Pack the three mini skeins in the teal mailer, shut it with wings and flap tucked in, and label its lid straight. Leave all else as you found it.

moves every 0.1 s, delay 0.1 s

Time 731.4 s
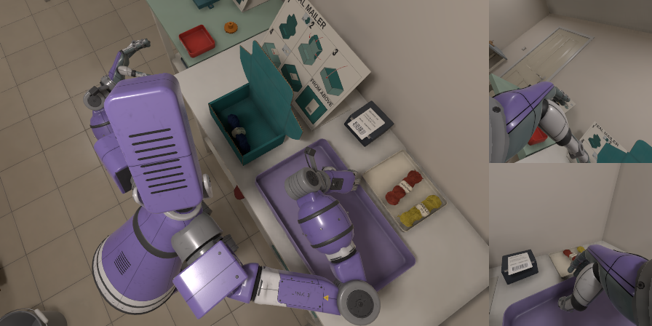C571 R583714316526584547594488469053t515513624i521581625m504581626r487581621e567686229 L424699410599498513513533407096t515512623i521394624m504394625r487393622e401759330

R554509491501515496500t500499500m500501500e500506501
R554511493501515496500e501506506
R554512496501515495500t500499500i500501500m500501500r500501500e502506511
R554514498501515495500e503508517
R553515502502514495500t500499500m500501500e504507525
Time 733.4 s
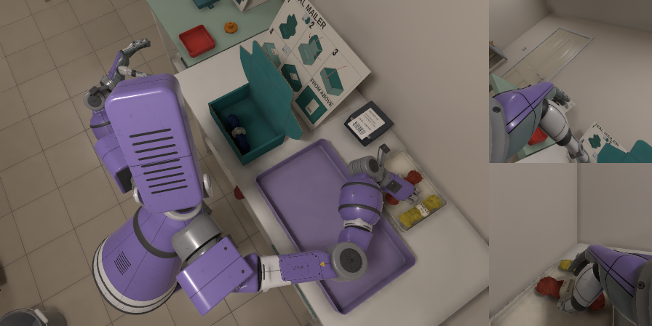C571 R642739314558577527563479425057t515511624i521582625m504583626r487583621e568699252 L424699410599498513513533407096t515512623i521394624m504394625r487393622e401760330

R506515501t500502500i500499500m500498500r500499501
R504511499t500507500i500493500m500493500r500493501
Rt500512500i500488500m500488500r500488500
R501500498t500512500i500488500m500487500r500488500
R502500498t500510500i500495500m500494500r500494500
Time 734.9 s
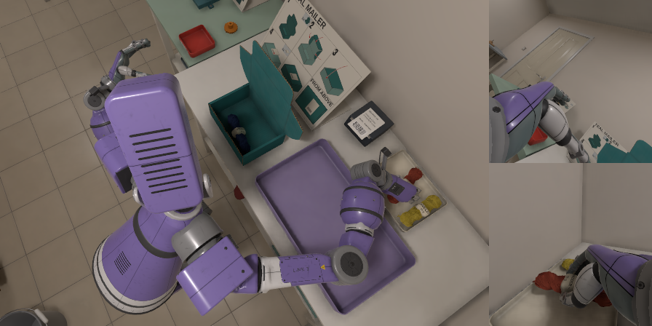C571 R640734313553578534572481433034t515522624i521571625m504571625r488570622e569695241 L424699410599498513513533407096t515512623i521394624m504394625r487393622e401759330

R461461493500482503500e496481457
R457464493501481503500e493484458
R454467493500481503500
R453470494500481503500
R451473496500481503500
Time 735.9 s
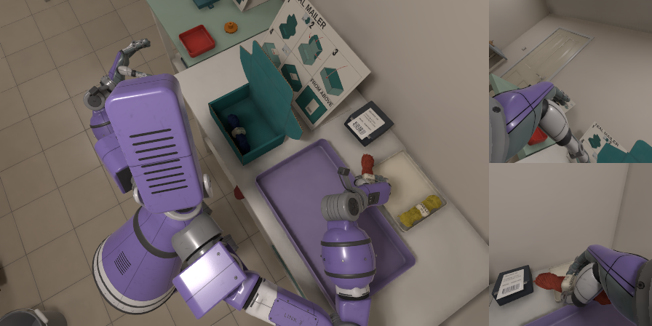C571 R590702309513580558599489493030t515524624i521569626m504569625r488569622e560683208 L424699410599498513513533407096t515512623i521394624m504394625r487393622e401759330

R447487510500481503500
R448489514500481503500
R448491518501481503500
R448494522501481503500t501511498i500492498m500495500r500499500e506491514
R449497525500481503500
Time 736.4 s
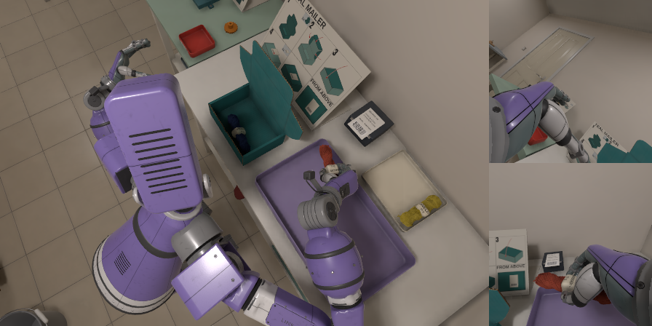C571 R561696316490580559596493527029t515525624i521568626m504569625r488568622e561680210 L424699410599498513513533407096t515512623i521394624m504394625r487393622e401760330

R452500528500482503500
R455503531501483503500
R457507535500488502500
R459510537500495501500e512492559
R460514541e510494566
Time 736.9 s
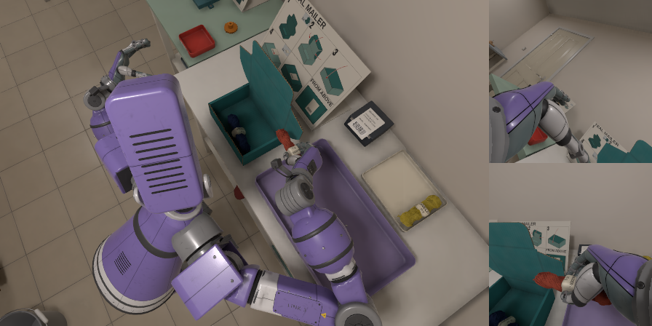C571 R536698331471579554586496552028t515525624i521568626m504568626r488568622e567676233 L424699410599498513513533407096t515512623i521394624m504394625r487393622e401759330

R464516541e503498568
R467519542r500499500e498502567
R470521542e492506562
R472525541e489511557
R472529540e485514554
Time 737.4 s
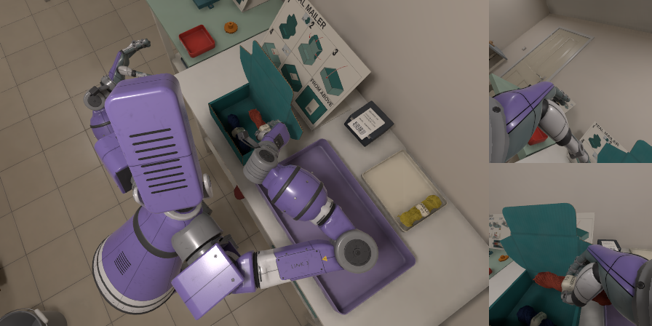C571 R517708354471579554585497552028t515525624i521567626m504567626r488567622e565678268 L424699410599498513513533407096t515512623i521394624m504394625r487393622e401759330

R474528532e485516544
R476526524e486516535
R485518513e491511520
R495507504
hold
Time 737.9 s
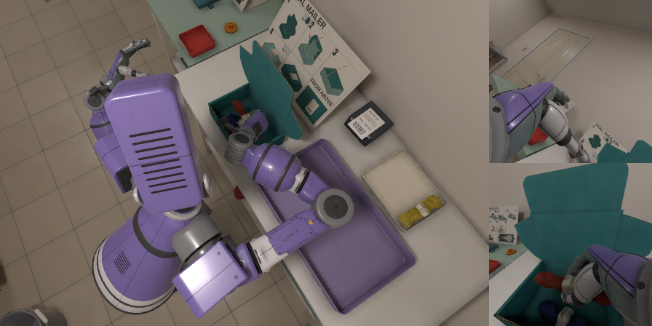C571 R506720367471579554586496552027t515525624i521567626m504567626r488567622e559684283 L424699410599498513513533407096t515512623i521394624m504394625r487393622e401759330

hold
R503513505501500499500
R506526511502500498500
R507531513502500498500e498517504
R507531513501500497500
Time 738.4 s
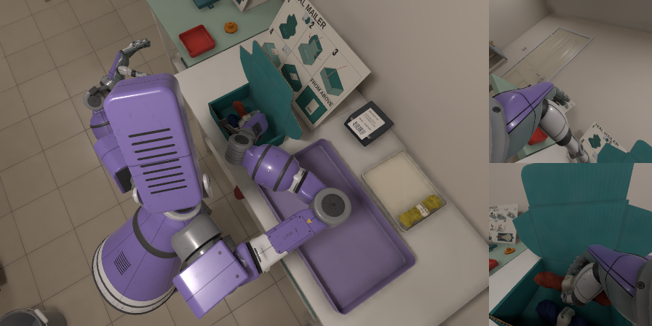C571 R508727370472579555585494552027t515525624i521567625m504567626r488567622e558690284 L424699410599498513513533407096t515512623i521394624m504394625r487393622e401759330

R508531512501500497500
R507530511502500498500
R504524507t499510497m501497498r500498500
R501517503t500508499i500495499m500497499r500499500e498508501
R500510500500500499500t500503500i500498500m500499500
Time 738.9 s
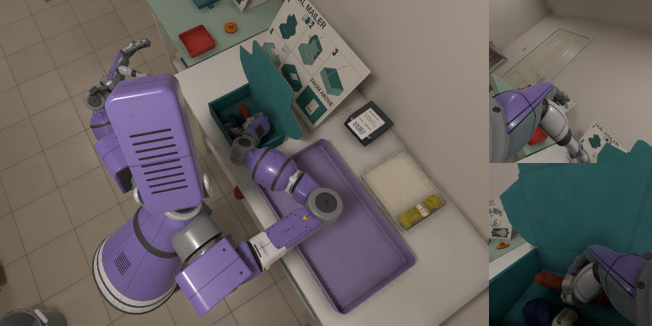C571 R511742375475578557585490551027t514525624i521567625m504567626r488567622e557698285 L424699410599499513513533407096t515512623i521394624m504394625r487393622e401759331

R500505499t501500500i500501500m500501500r500501500
R500503500t500499500i500502500r500502500
Rt500498500i500502500m500502500r500503500
Rt500498500i500502500m500503500r500503500
Rt500495500i500506500m500507500r500507500
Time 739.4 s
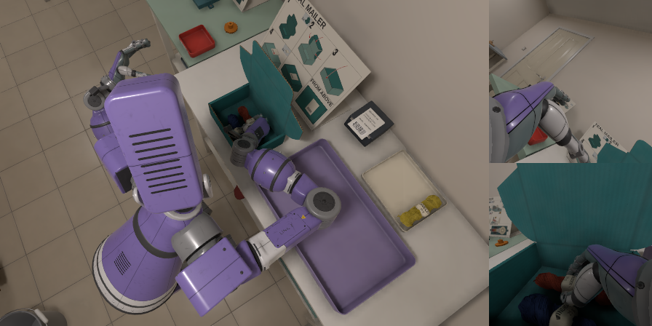C571 R511744375475579557585489552033t515522625i521570626m504570626r488569622e556699285 L424699410599498513513533407096t515512623i521394624m504394625r487393622e401759330

Rt500493500i500507500m500508500r500508500
Rt500495500
Rm500502500
hold
hold
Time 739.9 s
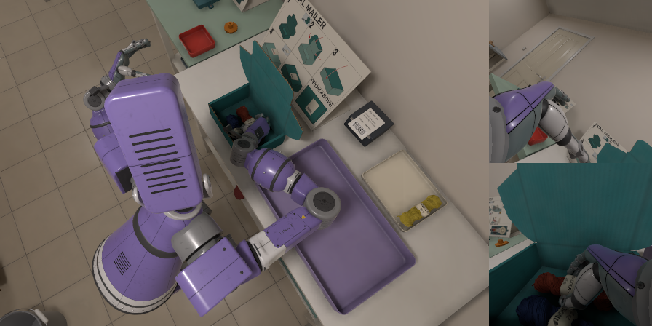C571 R511744375475579557585489552046t515516625i521577626m504578626r488577622e556699285 L424699410599498513513533407096t515512623i521394624m504394625r487393622e401759330

R501498499t501499500
R501485496m500500499
R502471491499501500500e506480495
R503462481495504500500t500501500e505472495
R506459472492508499500e504466495
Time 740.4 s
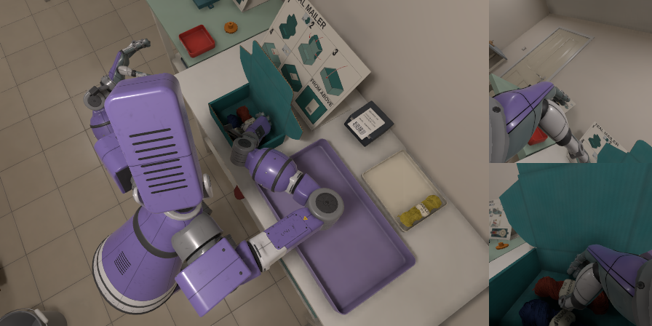C571 R511736372476579556586490550047t516515625i521577626m504578625r488577622e558692284 L424699410599498513513533407096t515512623i521394624m504394625r487393622e401759330

R510463463490511498500e506467491
R515472457489512498500e506470486
R522479455489512497500
R528486456489511497500i500501500r500501500
R533492457490512496500e510486471
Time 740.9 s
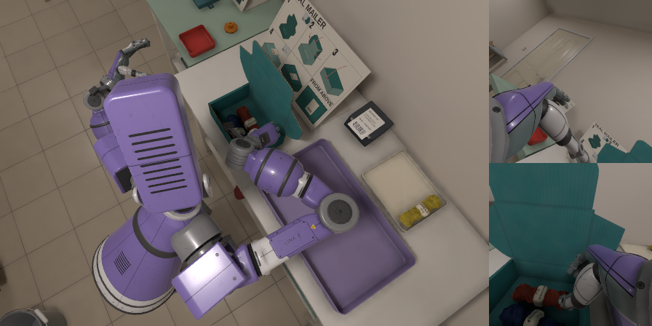C571 R520720351490589545594494534046t515516625i521577626m504578625r488577622e562678274 L424699410599498513513533407096t515512623i521394624m504394625r487393622e402759330

R536495461491512495500t500499500e508483469
R540498464492512495500e506483467
R543499465493513495500i500501500m500501501r500501500e504479464
R544501468493513495500e503484466
R545502471494513494500t500499500i500501500m500501500r500501500e504495468
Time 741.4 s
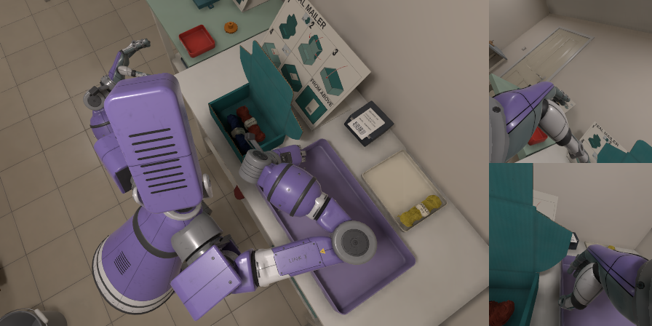C571 R542719330506594533599489513048t515515625i521578626m504578626r488579622e566669256 L424699410599498513513533407096t515512623i521394624m504394625r487393622e401760330

R547503473495513494500r500501500e503503471
R547504475496513494500t500499500i500501500m500501500r500501500e502505474
R549504476496514493500t500499500m500501500r500501500e502505476
R550504479497514493500t500499500i500501500m500501500r500501500e501505480
R551505480498514493500t500499500e501507481
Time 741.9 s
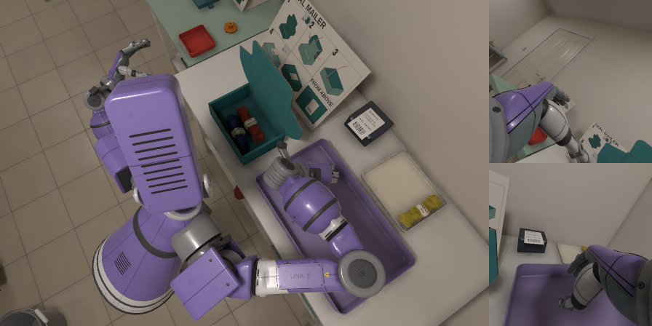C571 R568720317523595522597479491050t515514625i521579626m504580626r488580622e567671242 L424699410599498513513533407096t515512623i521394624m504394625r487393622e401759330

R551506481499514493500t500499500i500501500m500501500r500501500e500507486
R551506482500514493500t500499500r500501500e500507489
R552505484500515492500t500498500i500502500m500501500r500501500e501508494
R552506486501515493500t500499500r500501500e501506499
R554506487502515493500t500499500m500501500r500501500
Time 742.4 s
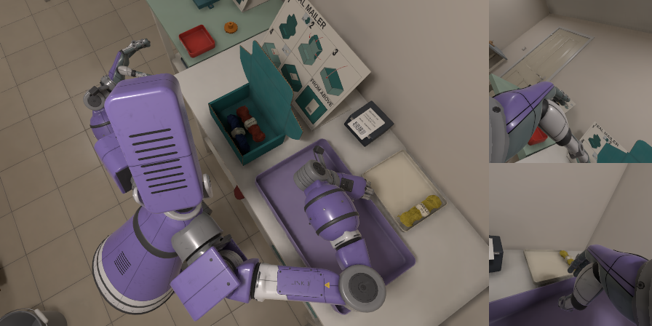C571 R596723307539591512588467466053t515513625i521581626m504581625r488581622e568675237 L424699410599498513513533407096t515512623i521394624m504394625r487393622e401759330

R554506488503516493500r500501500
R553507489503516493500t500499500i500501500m500501500r500501500
R552506491504516493500r500501500e502508516
R554506492505516493500t500499500m500501500r500501500e502508522
R554507493506517493500t500499500r500501500e501510526
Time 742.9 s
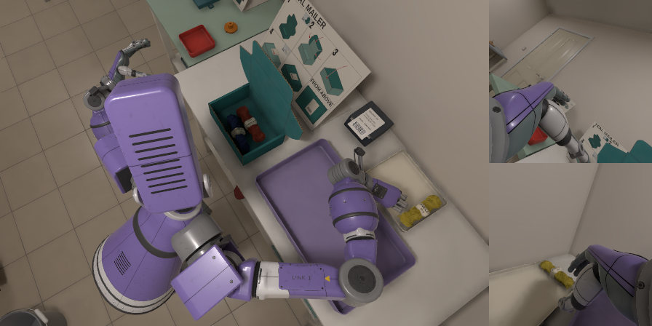C571 R625726300551586503570461440055t515512625i521582626m504582625r487583622e569680243 L424699410599498513513533407096t515512623i521394624m504394625r487393622e401759330

R552508494506517494500
R545508496506515495500
R536509497505512496500
R519506499503506497500
R506502501
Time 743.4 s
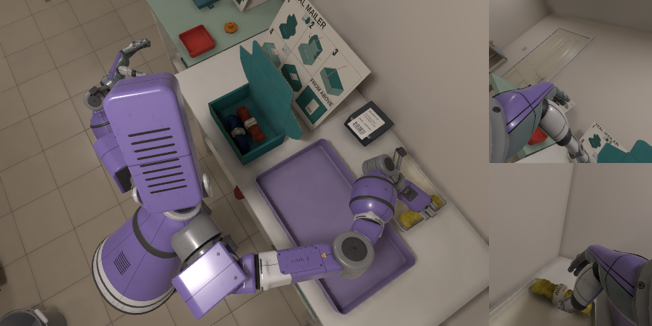C571 R649731297558582496548462421056t515511625i521582626m504582625r487583622e568686257 L424699410599498513513533407096t515512623i521394624m504394625r487393622e402759330

R500500502501500499500
hold
R500502501
R504511499
R508520497
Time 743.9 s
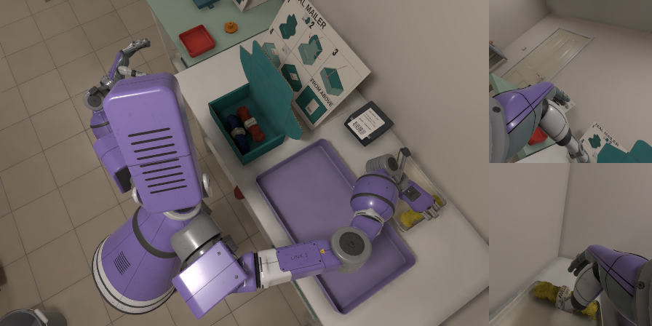C571 R650731297559581497548462421056t515511625i521582626m504582625r487583622e568688258 L424699410599498513513533407096t515512623i521394624m504394625r487393622e402759330

R510524495500501500500
R510524495
R508519496
R506514497t500503500i500498500m500497500r500497500
R504508497t500508500i500492500m500491500r500492500
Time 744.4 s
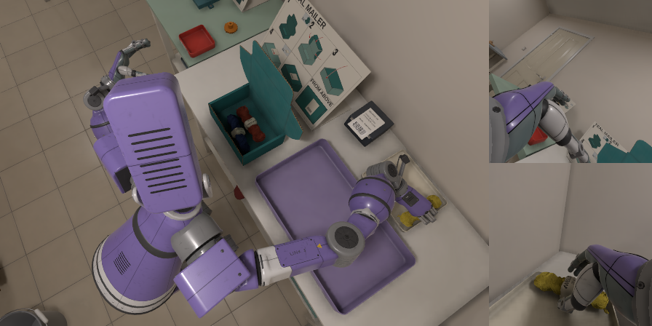C571 R654743294558581496547462420056t515511625i521582626m504582625r487583622e566695262 L424699410599498513513533407096t515512623i521394624m504394625r487393622e402759330

R502504498t500512500i500489500m500488500r500488500
R501500498t500511500i500488500m500488500r500488500
R501500498t500504500i500490500m500499500r500491500
Rt500504499i500499499m500499499r500499500
Rt500509498i500500499m500499499r500498499
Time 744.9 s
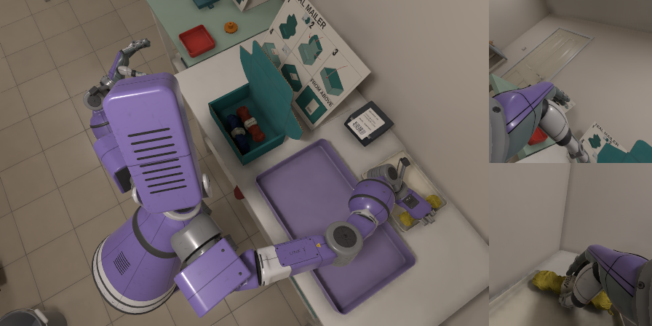C571 R655744293559581496547462420038t515518625i521569626m504573626r487571622e566695262 L424699410599498513513533407096t515512623i521394624m504394625r487393622e402759330

R500501500t500513498i500499499m500498499
Rt500510498i500497499
R499498500t500512498i500493499m501494499
R496488501500496501500m501493499e504486486
R492476501501492502500t499511498
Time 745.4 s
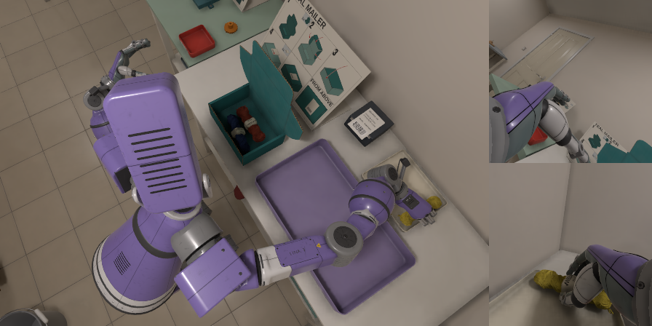C571 R655744294558581497548462421035t516521624i521569625m504572625r487571622e567693260 L424699410599498513513533407096t515512623i521394624m504394625r487393622e402759330

R482466500501487503500m500495499
R473460501501484504500
R465460502501482505500
R461462503502482505500t500512498i499494499m500495499e495476452
R459466503502482505500e492480458 Le501500499
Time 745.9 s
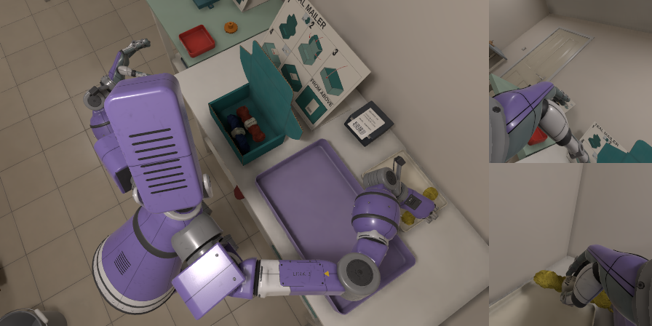C571 R642725295552585513569467436032t515522624i521568625m504571625r487570621e568680235 L424699410599498513513533407096t515512623i521394624m504394625r487393622e402759330

R457468504501482505500e491486463
R455470505501482505500e490489467
R454471506501482505500
R453474508501481506500
R453475509501481506500t500511497i500493498m500494498r500499500
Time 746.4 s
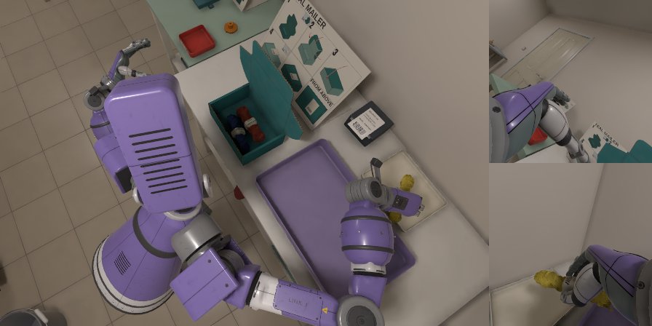C571 R618709298538588530589475461030t515524624i521567625m504570626r487570621e563674218 L424699410599498513513533407096t515512623i521394624m504394625r487393622e401759330

R452477510501482505500
R452479511502482505500
R451481513502481505500
R452483514501481505500
R452484516501482505500
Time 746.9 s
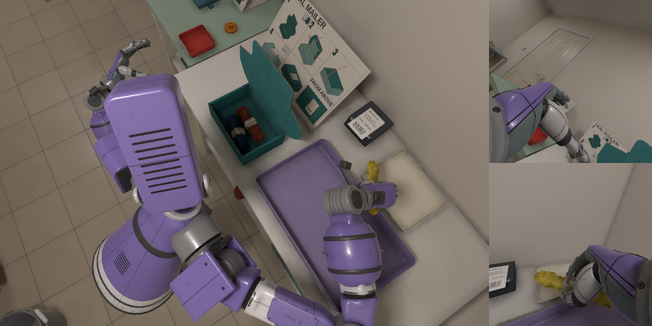C571 R591698304518589542598483492028t515524624i521566625m504569625r487569621e560672211 L424699410599498513513533407096t515512623i521394624m504394625r487393622e401759330

R451486518501482505500
R452489520501482505500
R452491521502481506500
R452494524502481506500e506498513
R452496526501482505500
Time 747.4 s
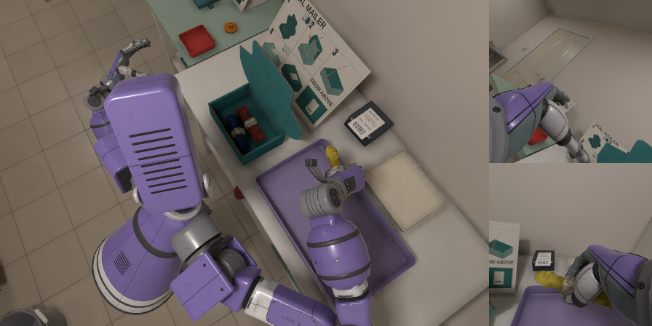C571 R565692314496589546597492525028t515525624i521566625m504568625r487569621e561669215 L424699410599498513513533407096t515512623i521394624m504394625r487393622e401759330

R453499528501483504500
R454502529501486504500
R456506530e507486540
R457508533501498501500e505482550
R458511535501499500500e501483557
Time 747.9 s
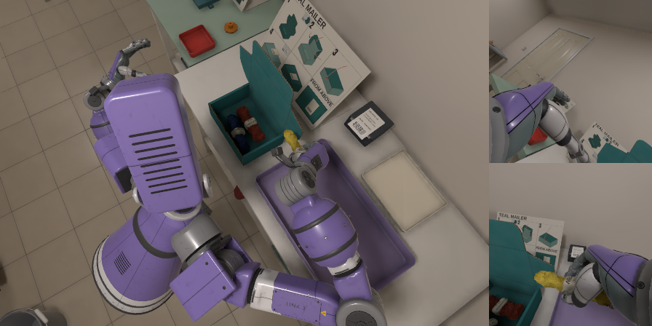C571 R540693329481588544589497545027t515525624i521566625m504568625r487569621e564663234 L424699410599499513513533407096t515512623i521394624m504394625r487393622e401760330

R460515536e497486561
R464518536t502510498m500496499r500499500
R467521537
R470524538
R472527538e485507555
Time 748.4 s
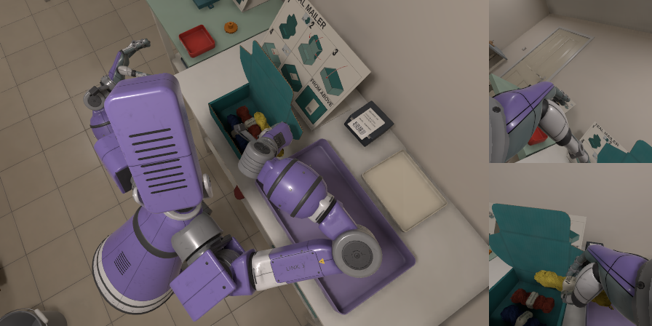C571 R520702348481588544589496546027t516525624i521566625m503568625r487568621e561661267 L424699410599498513513533407096t515512623i521394624m504394625r487393622e401759330

R475529537e483508549
R477531535
R480529529
R484525521
R491514511
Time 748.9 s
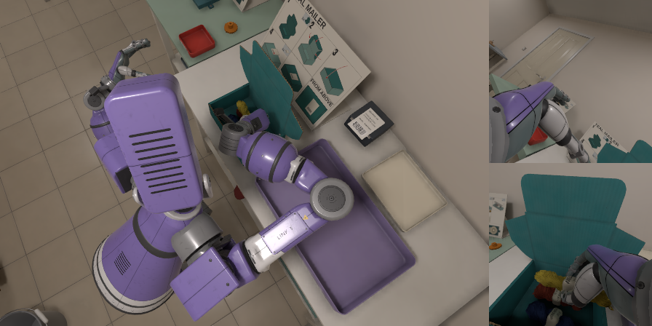C571 R507718366480588544589497546027t516525624i521566625m503568625r487568621e552667289 L424699410599499513513533407096t515512623i521394624m504394625r487393622e401759330

Rt500510498r500499500
hold
hold
hold
R499512503499500501500
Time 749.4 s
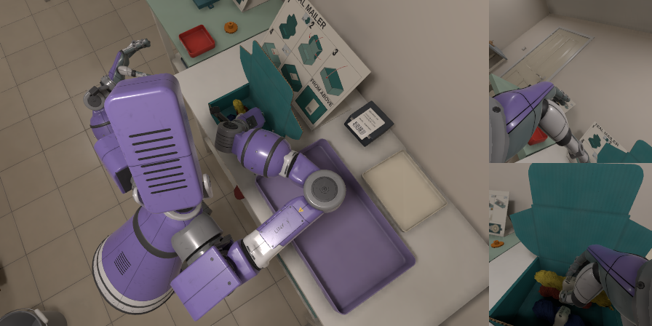C571 R505720368481587545589496546027t515525624i521566625m503568625r487567621e551668290 L424699410599498513513533407096t515512623i521394624m504394625r487393622e401759330

R498524507499500502500e499513507
R498529509499500502500e496515510
R498527508499500502500e497517508
R498523504e498515506
R500517502t500508498i500496499m500497499r500499500e498509504
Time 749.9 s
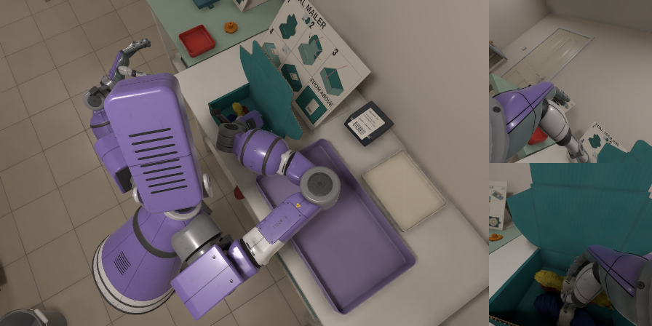C571 R504733371478588543589500546027t515525624i521566625m503568625r487567621e550676294 L424699410599498513513533407096t515512623i521394624m504394625r487393622e401760331

R500510500t500503500i500499500m500499500e499505502
R500506500t500499500i500501500m500501500r500501500
R500502500t500499500i500501500r500502500
Rt500499500i500502500m500502500r500503500
Rt500498500i500502500m500503500r500503500
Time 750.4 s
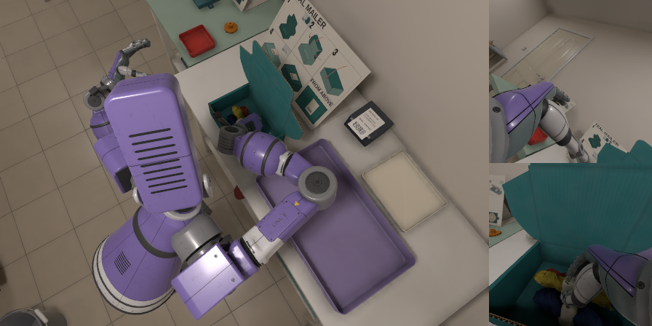C571 R504736371478587543589500546031t515523624i521568625m503570625r487568621e550678295 L424699410599498513513533407096t515512623i521394624m504394625r487393622e401759330

Rt500495500i500507500m500506500r500507500
Rt500494500i500508500m500506500r500509500
Rr500510500
Rm501502500r500508500
Rr500506500
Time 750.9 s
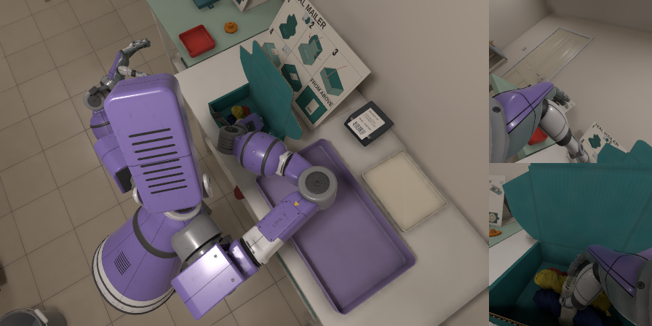C571 R504736371478588543589500546045t515517624i521576625m503577625r488578621e550678295 L424699410599498513513533407096t515512623i521394624m504394625r487393622e401759330

hold
Rr500502501
Rr500500501
hold
Rr499499500
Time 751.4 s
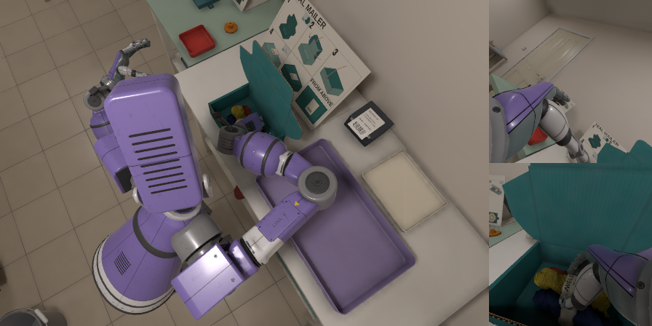C571 R504736371478588543589500546046t515516624i521577625m504577625r488581622e550678295 L424699410599498513513533407096t515512623i521394624m504394625r487393622e401759330

hold
R500495499499499499500r499499500 L503499502500501501500r500503500
R502482497497497495500 L511497506501503504500t500492502i500504501m500503500
R504468492495494491500r500498500 L520494510502505507500t500499500i500501500m500501500r500501500
R507459485493491489500e500463486 L527492514503507509500t500496501i500505501m500505500r500504500
